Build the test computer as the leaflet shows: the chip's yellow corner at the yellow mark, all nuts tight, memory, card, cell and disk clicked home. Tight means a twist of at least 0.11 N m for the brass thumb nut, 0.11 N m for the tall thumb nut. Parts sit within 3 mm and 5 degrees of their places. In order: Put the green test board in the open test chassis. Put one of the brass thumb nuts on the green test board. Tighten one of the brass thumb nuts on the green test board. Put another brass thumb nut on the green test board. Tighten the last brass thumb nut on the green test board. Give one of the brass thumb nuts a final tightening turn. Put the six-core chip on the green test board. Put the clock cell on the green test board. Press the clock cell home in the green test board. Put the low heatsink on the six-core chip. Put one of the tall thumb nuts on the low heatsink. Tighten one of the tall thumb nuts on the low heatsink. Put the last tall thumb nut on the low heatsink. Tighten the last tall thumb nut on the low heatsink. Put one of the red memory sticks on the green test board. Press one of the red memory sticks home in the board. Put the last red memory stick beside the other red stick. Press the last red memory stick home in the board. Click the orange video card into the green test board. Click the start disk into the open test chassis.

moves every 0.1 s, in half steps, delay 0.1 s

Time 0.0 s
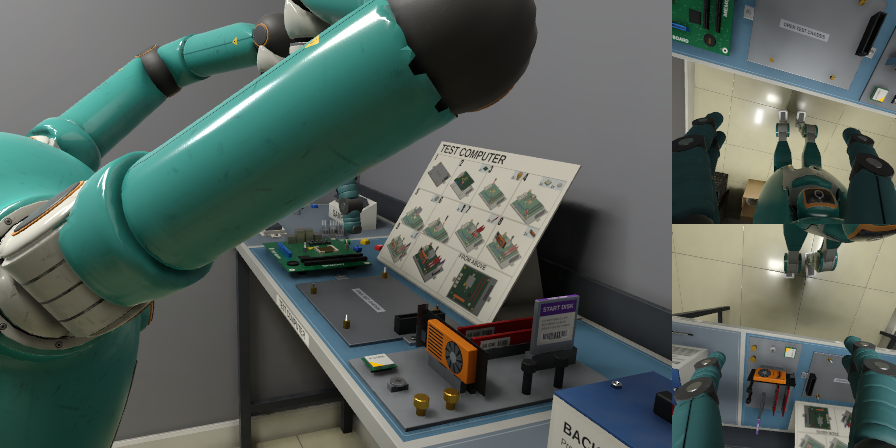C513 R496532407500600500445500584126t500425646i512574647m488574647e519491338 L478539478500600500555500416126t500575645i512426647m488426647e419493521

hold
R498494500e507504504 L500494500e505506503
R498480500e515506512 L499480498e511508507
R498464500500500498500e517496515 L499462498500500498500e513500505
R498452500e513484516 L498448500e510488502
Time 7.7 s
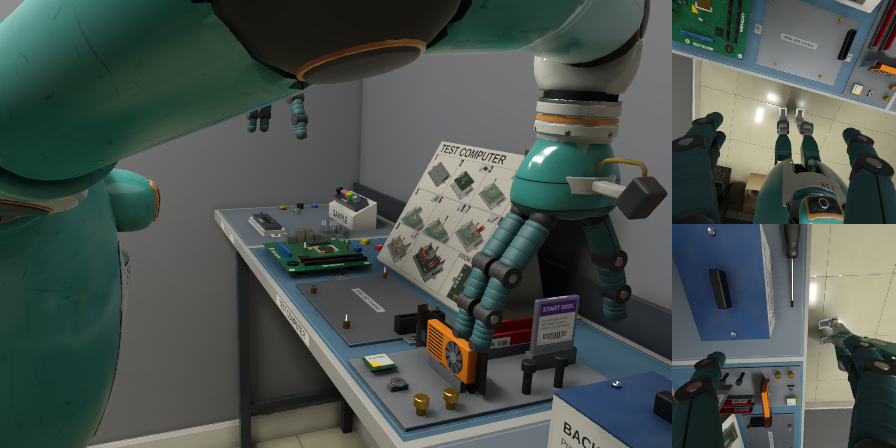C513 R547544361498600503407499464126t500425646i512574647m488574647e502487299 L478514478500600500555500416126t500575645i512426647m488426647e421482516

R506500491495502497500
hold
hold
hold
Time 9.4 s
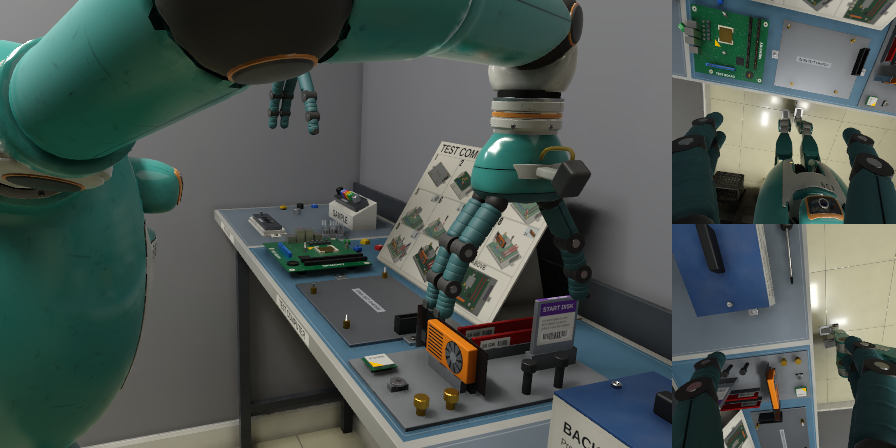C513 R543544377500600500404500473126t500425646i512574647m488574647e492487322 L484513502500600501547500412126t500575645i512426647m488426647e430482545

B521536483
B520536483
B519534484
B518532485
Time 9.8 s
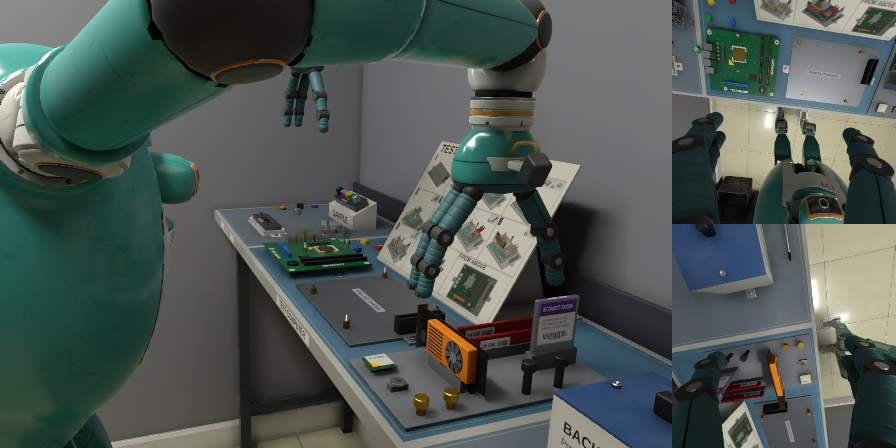C513 R541544389500600500402500478126t500425646i512574647m488574647e487487336 L488514517500600500543500409126t500575645i512426647m488426647e437482562

B517530486
B515528487
L500500498 B514525489
B512521491
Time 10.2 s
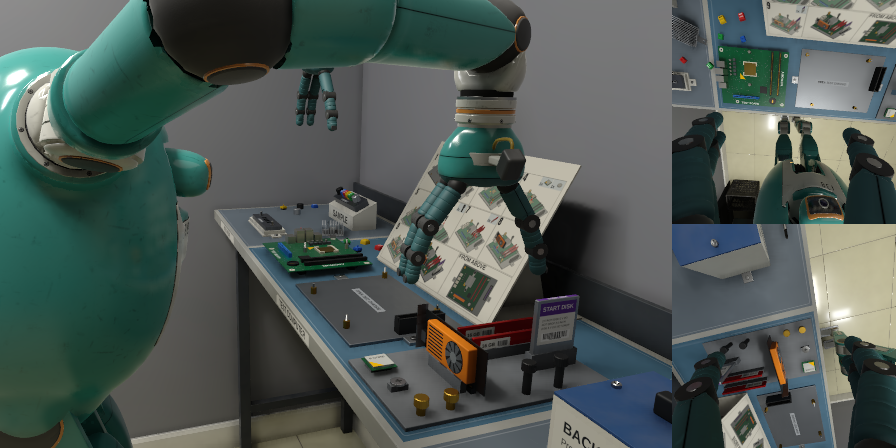C513 R539544398500600500402500483126t500425646i512574647m488574647e483487348 L493514528500600500539500408126t500575645i512426647m488426647e443482576

B509516492
B506512494
B504508496
hold
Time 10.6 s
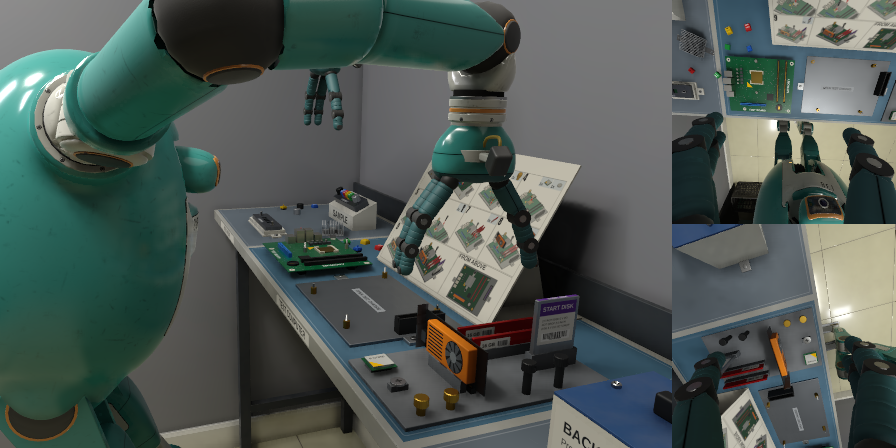C513 R539544404500600500401500485126t500425646i512574647m488574647e482487355 L496514535500600500536500407126t500575645i512426647m488426647e447482584

hold
hold
hold
hold
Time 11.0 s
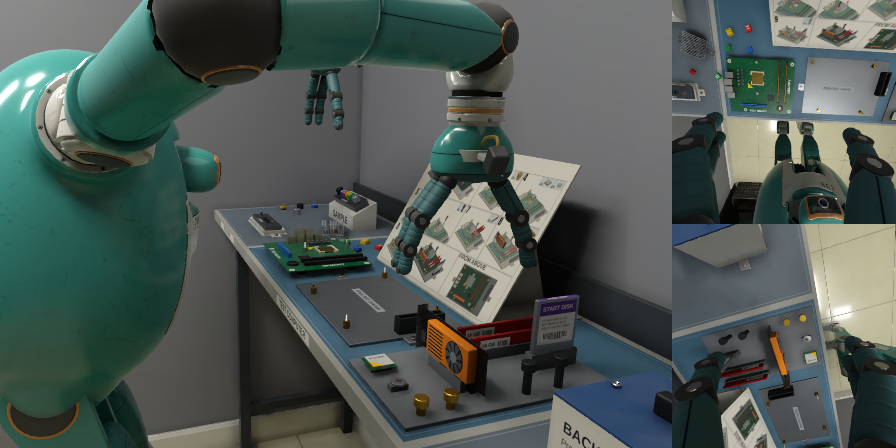C513 R539544404500600500401500485126t500425646i512574647m488574647e481487356 L496514535500600500536500407126t500575645i512426647m488426647e448482585

hold
hold
hold
L496518517t500493500i500507500m500507500e480494515
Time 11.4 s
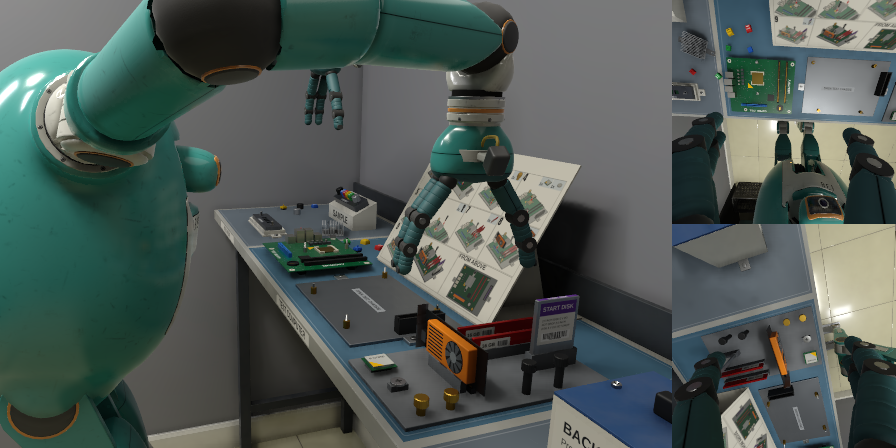C513 R539544404500600500401500485126t500425646i512574647m488574647e481487356 L496514535500600500536500407126t500575645i512426647m488426647e448482585

L489536536t500488500i500512500m500512500e459488531
L484550554t500489500i500511500m500511500e450498541
L482562564t500491500i500511500m500511500e449518545
L481566567498500500500t500493500i500511500m500511500
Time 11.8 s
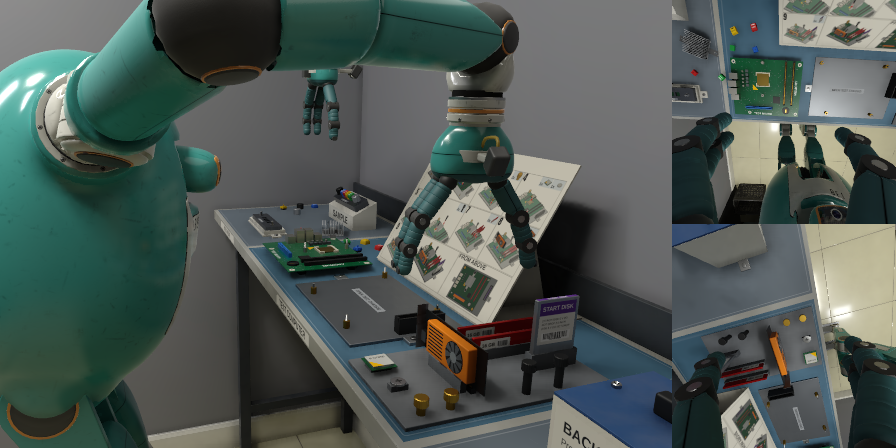C513 R539544404500600500401500485126t500425646i512574647m488574647e481487356 L494521542500600500536500407111t500565646i512437647m488437647e441481590

L479566567t500494500i500511500m500511500
L481568567t500494500i500511500m500511500
L481566565t500494500i500511500m500511500
L481566565500502500500t500493500i500511500m500511500
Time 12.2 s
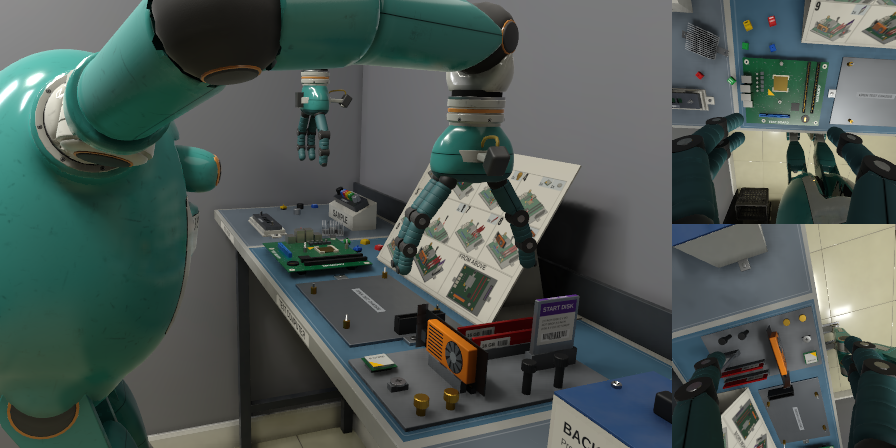C513 R539544404500600500401500485126t500425646i512574647m488574647e481487356 L489536557500600499536499407090t500556646i512450647m488450647e429488600

L481566567t500492500i500511500m500511500
L479568565498500500500t500491500i500512500m500512500
L481568559t500491500i500505500m500505500
L486570548t500491500i500505500m500505500
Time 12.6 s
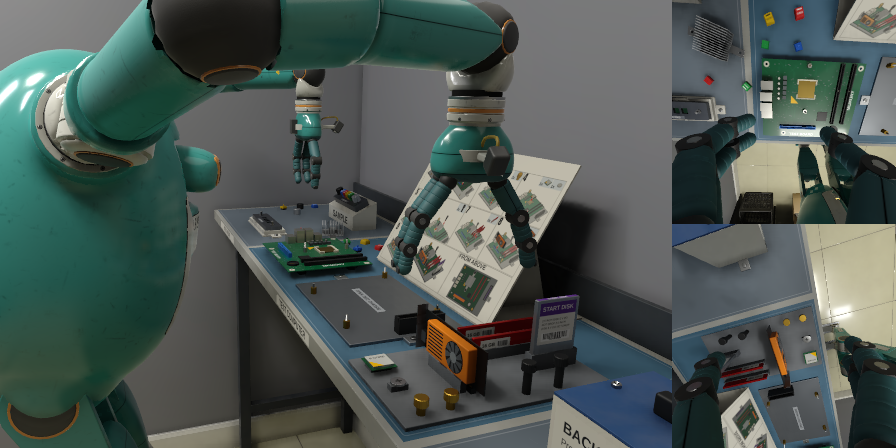C513 R539544404500600500401500485126t500425646i512574647m488574647e481487356 L485550572500600498535498406068t500548646i512463647m488463647e419495606

L491570535t500491500i500504500m500504500
L496562517t500500499i500502499m500502499
L499552504t500491498i500510498m500510498
L500538498t500496500i500501500m500501500
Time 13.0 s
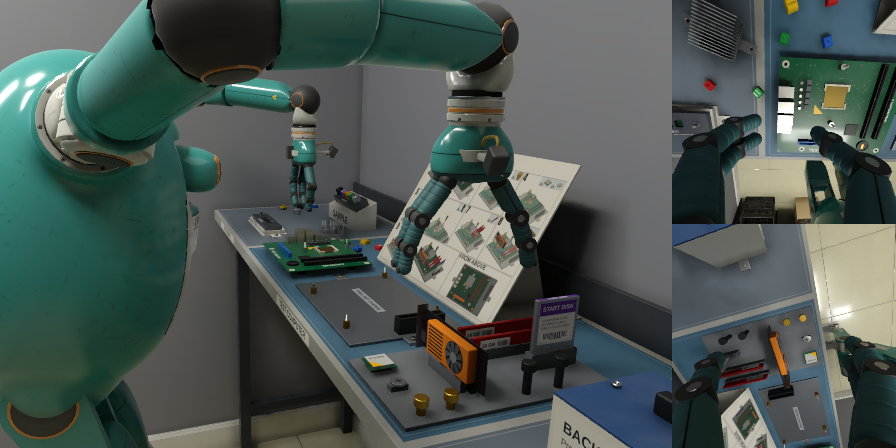C513 R539544404500600500401500485126t500425646i512574647m488574647e481487356 L483565580500600498535498406053t500538646i512468647m488468647e414500608

L500524500t500495500
L500514500t500494500i500502500m500502500
Lt500498500i500499500m500499500
hold
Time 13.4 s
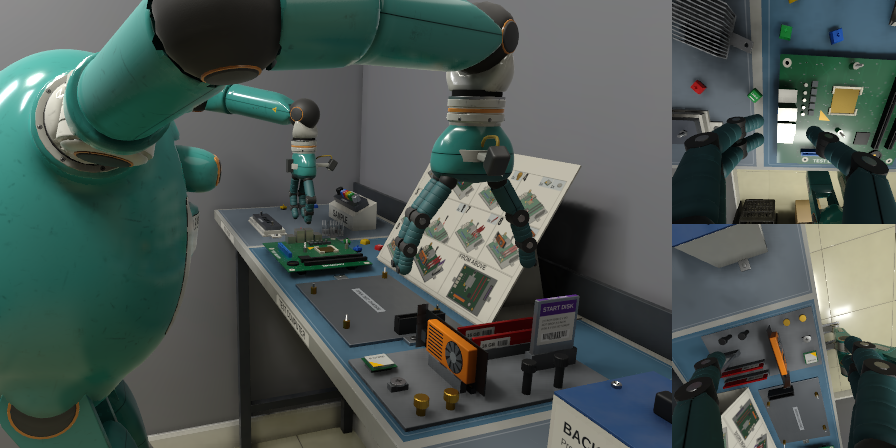C513 R539544404500600500401500485126t500425646i512574647m488574647e481487356 L483572580500600498535498406045t500533645i512470647m488470647e415503608

hold
L500500500i500498500m500498500
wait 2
L499516496500500498500
L500532492
L500534494
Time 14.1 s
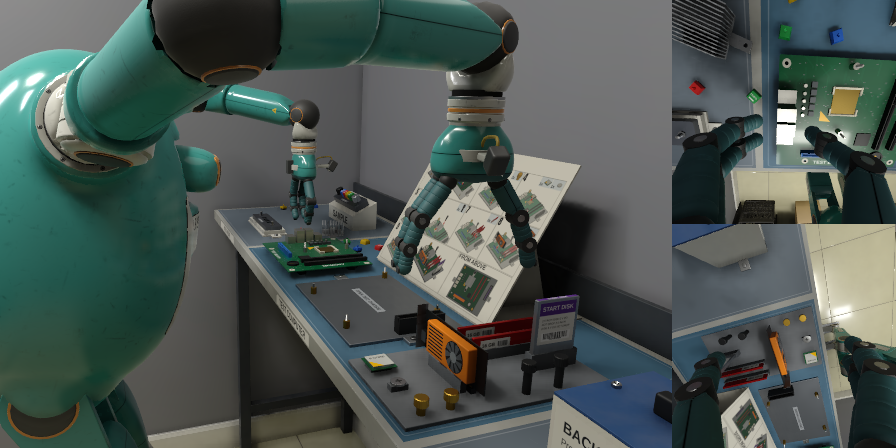C513 R539544404500600500401500485126t500425646i512574647m488574647e481487356 L483573579501600499535498406046t500532645i512469646m488469646e415503608

L500528498
L500522500
L500516500
L500508500
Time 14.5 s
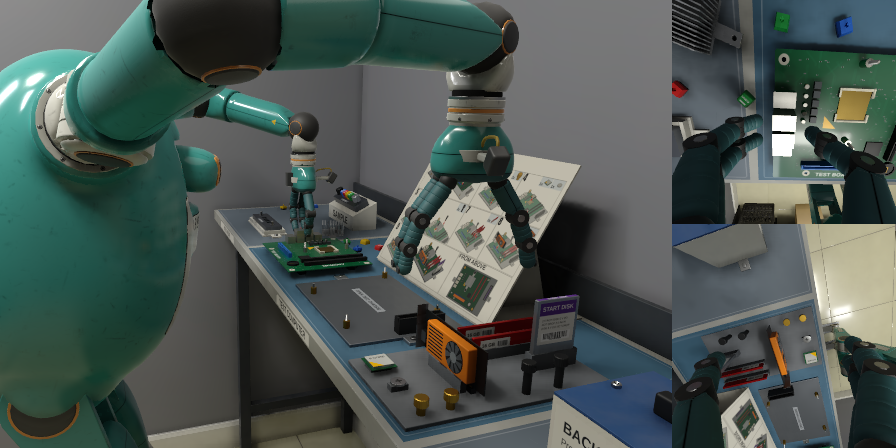C513 R539544404500600500401500485126t500425646i512574647m488574647e481487356 L483579579501600499535498406046t500532645i512469646m488469646e415506608

hold
hold
Lt500496500i500504500m500504500
Lt500495500i500505500m500505500
hold
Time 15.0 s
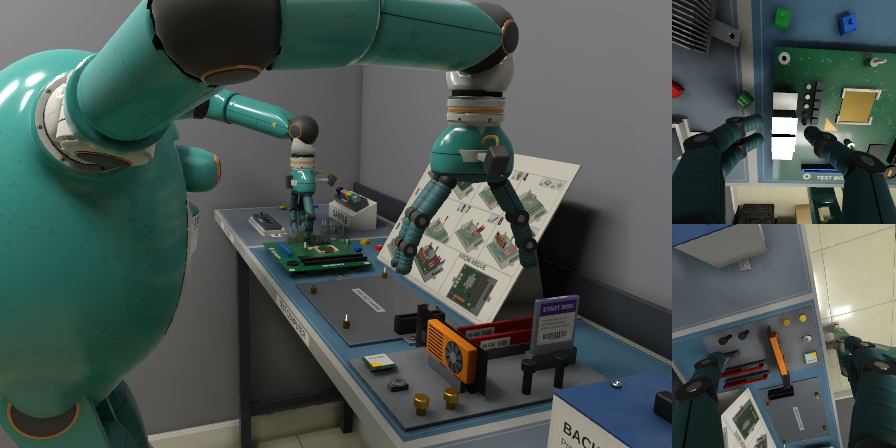C513 R539544404500600500401500485126t500425646i512574647m488574647e481487356 L483581579501600499535498406042t500530645i512470646m488470646e416507608

Lt500495500i500505500m500505500
Lt500495500i500504500m500504500
Li500504500m500504500
Lt500495500i500504500m500504500
